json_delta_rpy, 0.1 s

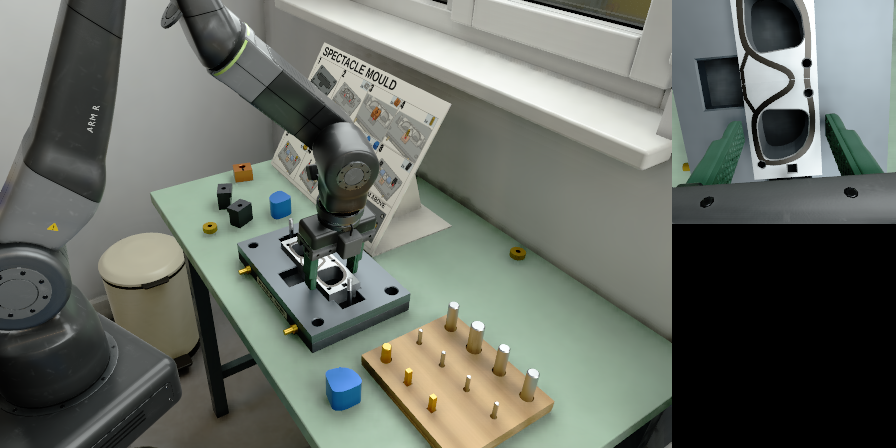R 413 -228 44, 7 16 -98, 91 -41 0, 68. Camera -166 -630 611, 69 47 -56, 56 -83 0

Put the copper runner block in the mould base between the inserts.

{"arm": {"grip": 0.66}}
